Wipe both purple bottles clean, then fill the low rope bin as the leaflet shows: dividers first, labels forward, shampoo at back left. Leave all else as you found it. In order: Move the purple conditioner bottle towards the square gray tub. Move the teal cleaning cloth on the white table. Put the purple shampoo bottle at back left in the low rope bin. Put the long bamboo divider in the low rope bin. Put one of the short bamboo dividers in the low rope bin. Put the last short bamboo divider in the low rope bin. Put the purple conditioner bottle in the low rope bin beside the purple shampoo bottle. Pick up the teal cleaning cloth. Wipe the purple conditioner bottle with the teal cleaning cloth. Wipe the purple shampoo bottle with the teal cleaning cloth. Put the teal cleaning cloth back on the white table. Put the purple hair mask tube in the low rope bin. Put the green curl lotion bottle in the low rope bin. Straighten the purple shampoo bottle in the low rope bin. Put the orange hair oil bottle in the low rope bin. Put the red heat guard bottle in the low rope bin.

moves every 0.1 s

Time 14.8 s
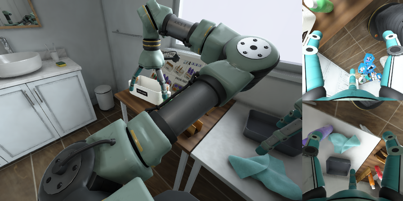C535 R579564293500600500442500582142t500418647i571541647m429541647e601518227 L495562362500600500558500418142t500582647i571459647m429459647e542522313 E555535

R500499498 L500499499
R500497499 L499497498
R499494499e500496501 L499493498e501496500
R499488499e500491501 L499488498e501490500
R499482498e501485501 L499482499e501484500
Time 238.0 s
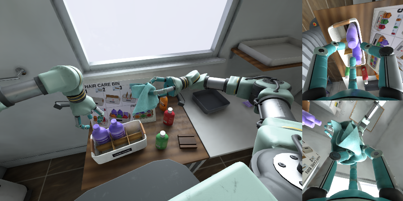C546 R495588346412493453506400504011t500500645i515512650m483513643e596572326 L428618331501600500441501580042t500529646i525486647m475486646e381553278 E477546

R500499498
L499499499
hold
hold
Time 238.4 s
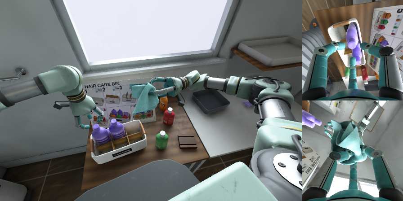C546 R495588346412493453506400504011t500500645i515512650m483513643e596572326 L427618331501600500441501580042t500529646i525486647m475486646e381553277 E477546

L500509498
L502519498
L502525498500500501500
L502524498
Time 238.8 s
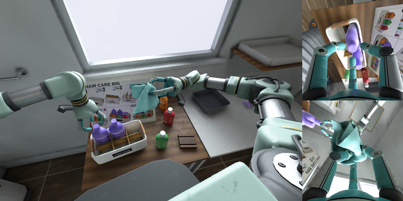C546 R495588346412493453506400504011t500500645i515512650m483513643e596572326 L428625331500600500441500580042t500529646i525486647m475486646e382557278 E477546

L501522498
L500520498
L499513498
hold
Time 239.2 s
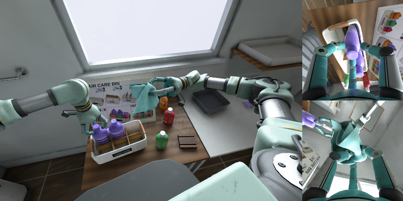C546 R495588346412493453506400504011t500500645i515512650m483513643e596572326 L428632331500600499441500580042t500529646i525486647m475486646e383562278 E477546

hold
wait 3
L501498499
hold
L501498499
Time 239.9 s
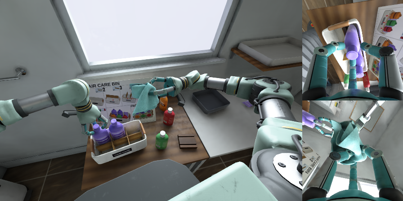C546 R495588346412493453506400504011t500500645i515512650m483513643e596572326 L428632331500600500441500580042t500529646i525486647m475486646e383562278 E477546

hold
hold
Lt500495500i495502500m504501501
hold
Lt500495500i495502500m504502500
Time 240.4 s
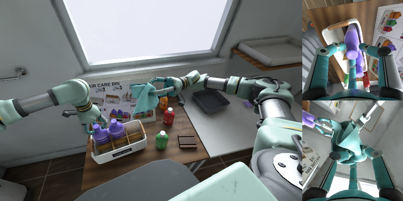C546 R495588346412493453506400504011t500500645i515512650m483513643e596572326 L429632331500600500440500580035t500525646i522487647m478487647e383562278 E477546

Lt500495500i496503500m505503500
Lt500495500i496503500m505503500
Lt500495500i496503500m504503500
Lt500495500i495503500m505503500
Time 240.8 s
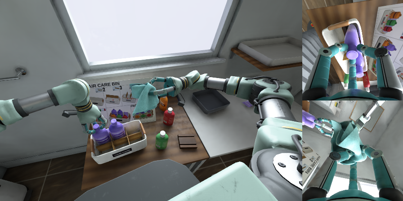C546 R495588346412493453506400504011t500500645i515512650m483513643e596572326 L429632331500600500441500580025t500519647i518490647m482490647e383562278 E477546

Lt500499500i499501499m501501499
Lt500491496i487508493m513508493
Lt500481490i475514484m525514484
Lt500478488i472516481m528516481
Lt500482491i477513486m523513486
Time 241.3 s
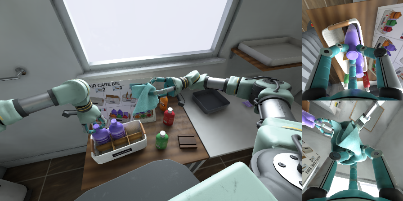C546 R495588346412493453506400504011t500500645i515512650m483513643e596572326 L429632331500600500440500580021t500518646i517491646m484491646e383562278 E477546

L500497498t500483491
L499495498501501499500i477512486
L499488498
L499477498t500482490i476513484m524514484
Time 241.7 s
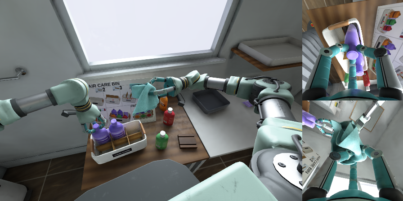C546 R495588346412493453506400504011t500500645i515512650m483513643e596572326 L429630331500600500441500581021t500518646i517491646m484491646e382562278 E477546

L499465498
L499455498t500479489i473514482m527516482
L500449498t500477487i470516479m530517479
L500446498t500476486i469516478m531518477
